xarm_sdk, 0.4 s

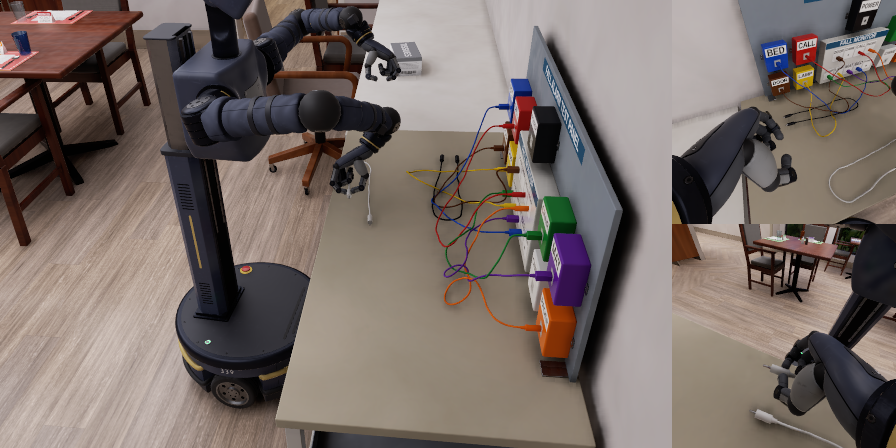R 413 -173 78, 9 -49 -87, -98 -18 0, 1, tips 17 34 106, 18 56 109, 7 45 62, -10 42 56, -22 41 51. L 437 250 225, 4 -50 -87, -100 -7 0, 13, tips 17 -27 107, 17 -67 107, 6 -43 74, -10 -40 66, -21 -39 59. Base. Camera 706 -1516 941, -20 80 -57, 98 21 -4
right.set_servo_cartesian([413.5, -172.9, 78.1, 179.9, -29.6, -79.3])
right.set_gripper_position(12)
right.move_thumb(17.4, 34.1, 106.4)
right.move_index(18.4, 56.1, 108.6)
right.move_middle(6.7, 44.7, 62.5)
right.move_ring(-9.9, 42.2, 56.0)
right.move_little(-21.7, 41.4, 50.6)
left.set_servo_cartesian([437.1, 249.7, 224.8, 180.0, -29.9, -85.7])
left.set_gripper_position(118)
left.move_thumb(17.0, -26.8, 106.6)
left.move_index(17.4, -67.2, 107.4)
left.move_middle(5.7, -43.0, 73.7)
left.move_ring(-9.6, -39.9, 65.6)
left.move_little(-20.9, -38.8, 59.4)
base.move(0.0, 0.0, 0.0)

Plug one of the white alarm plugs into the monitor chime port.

right.set_servo_cartesian([413.8, -170.3, 78.8, 179.9, -29.7, -79.3])
right.set_gripper_position(0)
right.move_thumb(17.6, 39.3, 103.8)
right.move_index(19.5, 49.4, 105.1)
right.move_ring(-10.0, 42.5, 56.0)
right.move_little(-21.0, 40.6, 51.1)
left.set_servo_cartesian([435.9, 252.0, 224.6, 180.0, -30.0, -85.7])
left.set_gripper_position(116)
left.move_thumb(16.8, -26.7, 106.6)
left.move_index(17.4, -67.3, 107.5)
left.move_middle(5.7, -43.1, 73.8)
left.move_little(-21.3, -38.1, 58.7)
base.move(0.0, 0.0, 9.9)
